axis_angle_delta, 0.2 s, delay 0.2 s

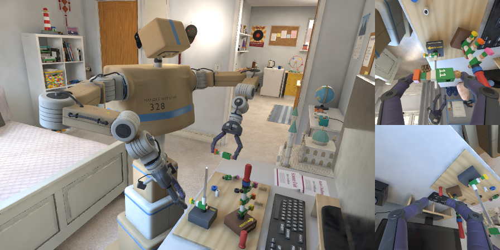R 470 -235 981, 33 45 -83, -81 59 0, 36, tips 0 -26 146, 0 26 147. L 371 100 1011, 13 -55 -82, 97 23 0, 89, tips 0 54 146, 0 -52 147. Base. Camera 939 -695 1464, -67 66 -33, 69 72 5

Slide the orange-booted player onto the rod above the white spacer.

right position: 0.0 -0.1 0.0; thumb: 0.0 0.0 0.0; index: 0.0 0.1 0.0
left position: 0.1 -9.4 2.1; rotation: -0.09 -0.13 0.99 2.8; gripper: 7.4; thumb: 0.0 -1.9 -0.1; index: 0.0 2.7 -0.2
base: 0.0 0.0 0.0
